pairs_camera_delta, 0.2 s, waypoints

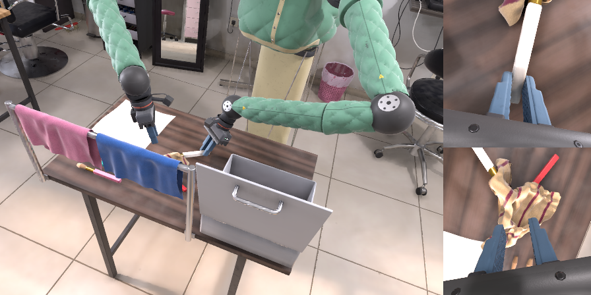R -226 -36 1078, 15 77 62, 15 60 -79, 30. L -64 13 1230, -52 75 40, -47 -64 60, 15. Camera 1653, 10 -72 -69

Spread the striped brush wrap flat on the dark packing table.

R: position x=+8 y=+4 z=-2 rotation rx=+0.0 ry=-0.1 rz=-0.6 | L: position x=+0 y=+0 z=+0 rotation rx=-0.1 ry=-0.2 rz=+0.3 grip=-7
